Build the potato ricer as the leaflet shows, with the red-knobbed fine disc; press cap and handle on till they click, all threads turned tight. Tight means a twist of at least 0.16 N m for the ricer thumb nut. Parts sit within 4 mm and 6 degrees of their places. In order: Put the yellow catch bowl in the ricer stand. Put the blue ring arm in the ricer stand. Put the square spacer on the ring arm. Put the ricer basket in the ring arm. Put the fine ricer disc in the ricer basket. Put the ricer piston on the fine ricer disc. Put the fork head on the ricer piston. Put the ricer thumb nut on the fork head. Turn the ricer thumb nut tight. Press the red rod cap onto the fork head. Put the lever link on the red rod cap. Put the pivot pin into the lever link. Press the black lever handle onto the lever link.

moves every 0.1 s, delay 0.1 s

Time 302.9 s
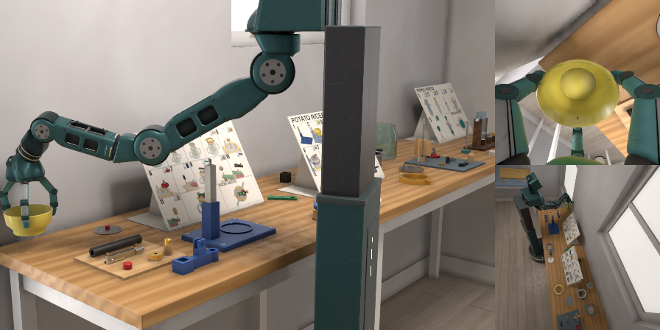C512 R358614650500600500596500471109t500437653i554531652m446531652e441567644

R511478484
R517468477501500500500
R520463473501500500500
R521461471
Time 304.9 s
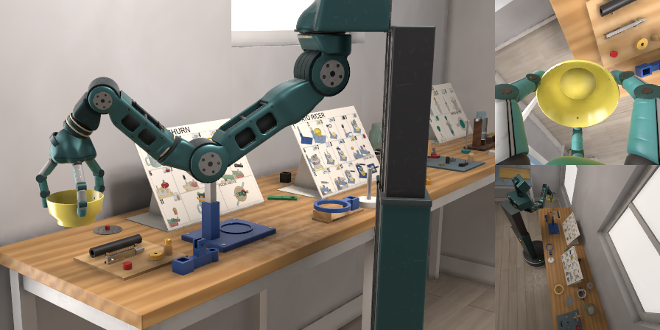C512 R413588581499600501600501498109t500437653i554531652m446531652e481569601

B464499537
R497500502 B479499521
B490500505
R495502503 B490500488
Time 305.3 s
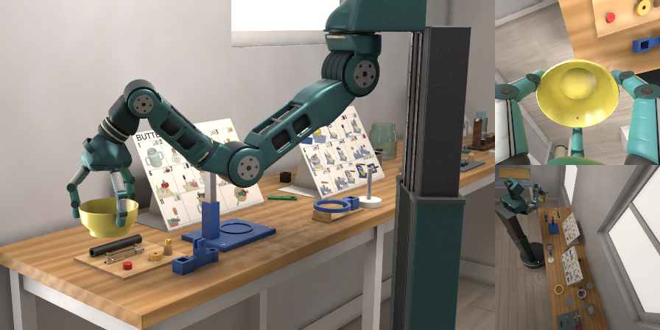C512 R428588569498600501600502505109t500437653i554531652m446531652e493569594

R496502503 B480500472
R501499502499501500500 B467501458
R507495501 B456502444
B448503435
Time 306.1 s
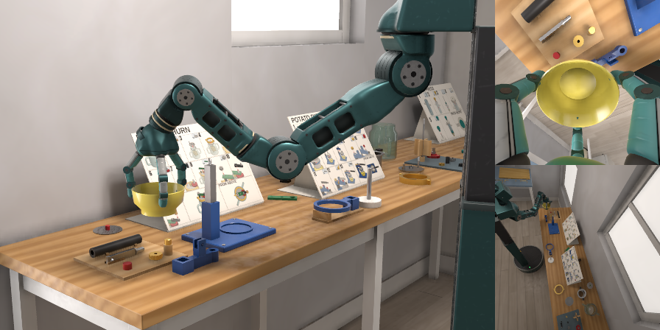C512 R453589615499600501596501472109t500437653i554531652m446531652e524569616

B447503435
R500500499501500500500 B454503444
R498501499 B464502456
B475501470
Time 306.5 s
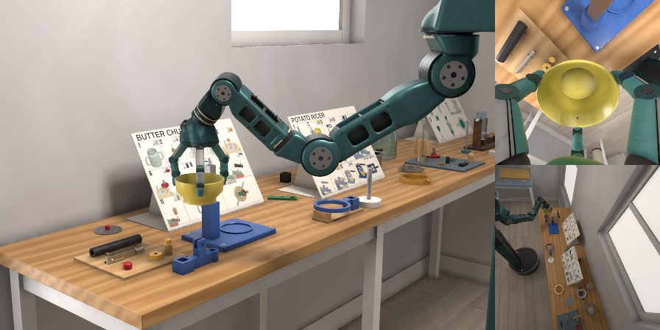C512 R473588633499600502590502456109t500437653i554531652m446531652e543569623

R496501500 B488501486
R497501499
hold
hold
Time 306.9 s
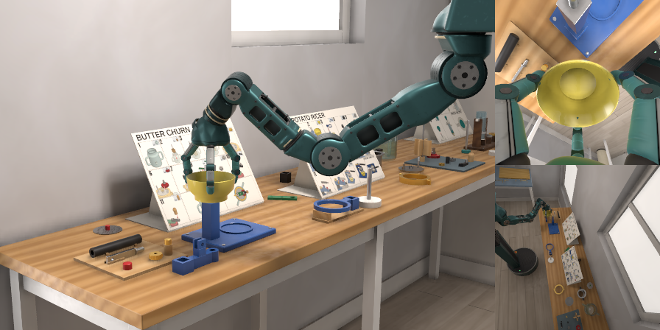C512 R475589635499600502589501454109t500437653i554531652m446531652e546569623

hold
hold
R514499500500501502500 B500500500
R527500501500502504500
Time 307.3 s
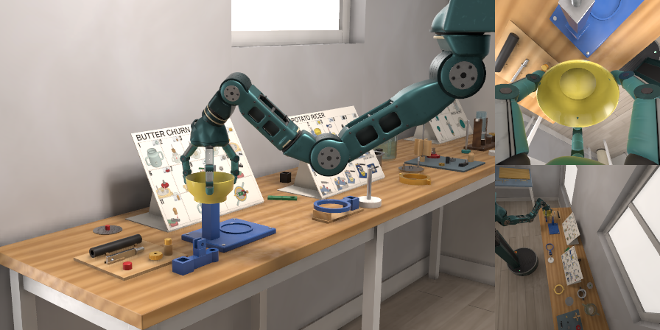C512 R477588635498600502588502453109t500437653i554531652m446531652e547571623

R539501503501504507500
R547500506501505508500
R551501510501505509500
R549502516501506508500
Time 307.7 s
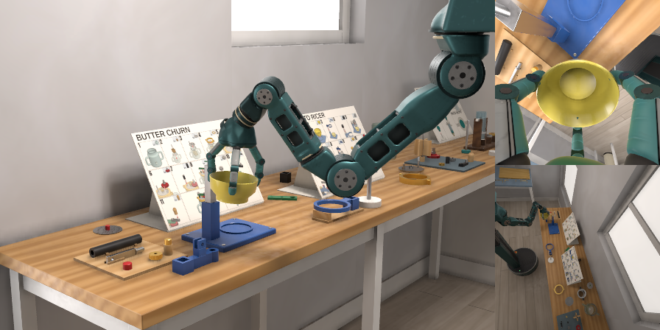C512 R495589637486599503584513448109t500437653i554531652m446531652e559585624

R544506525502507506500
R536510533502508504500
R522516540501508501500
R508520544500507498500
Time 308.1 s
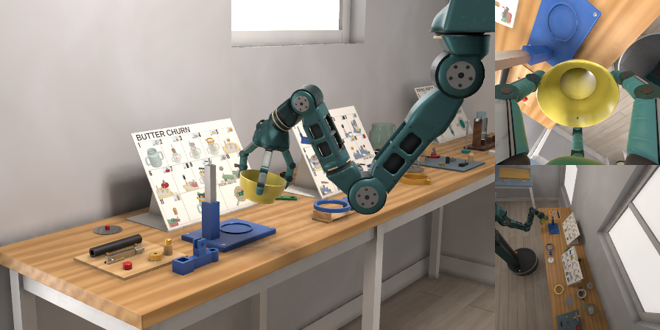C512 R510593650480598507577520440109t500437653i554531652m446531652e572594629

R494523544499507495500
R484524541498506493500
R477526537498506493500
R473526534498505493500
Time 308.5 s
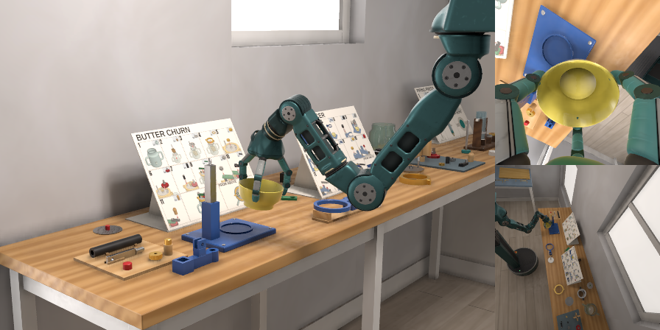C512 R505604668489599505573511432109t500437653i554531652m446531652e570592636

R471526531498504494500
R472524527498503495500
R477519520498503496500
R483513513499502498500
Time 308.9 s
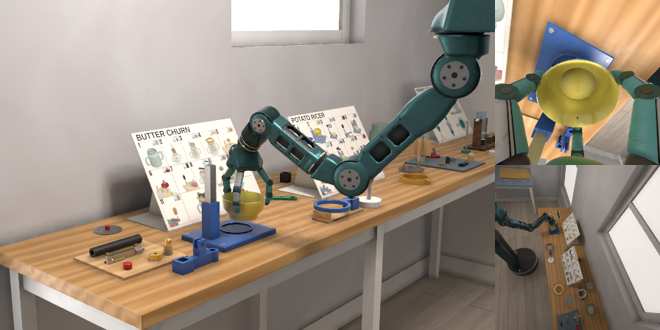C512 R494614679499600502570502428109t500437653i554531652m446531652e562584642

R490506507500501499500
hold
hold
hold
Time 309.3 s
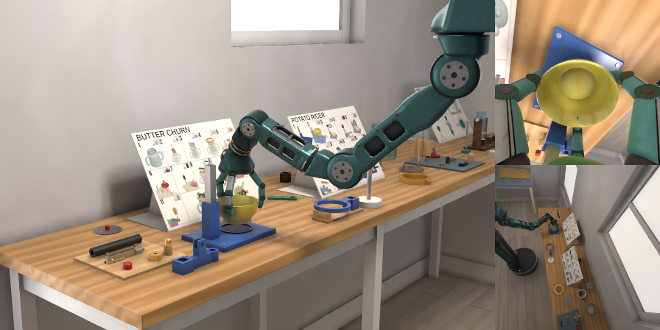C512 R491616681500600501569501428109t500437653i554531652m446531652e560582643

R499500499500500501500
R497502499
R497506500500500501500
R499510500
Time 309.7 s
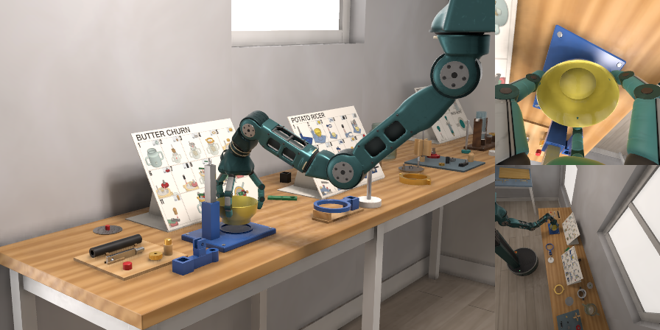C512 R490617680499600501569502428109t500437653i554531652m446531652e561582643

R501512500
R501510500
R500508500
R500506500
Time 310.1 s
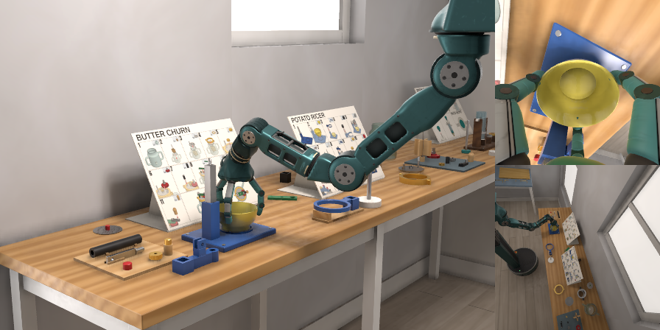C512 R491621680499600501569502428109t500437653i554531652m446531652e562583643

R500503500
R500501500
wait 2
Rt500505500i491496500m509496500
Rt500501500i500500501m500500501
Rt500499500i501500500m499500500
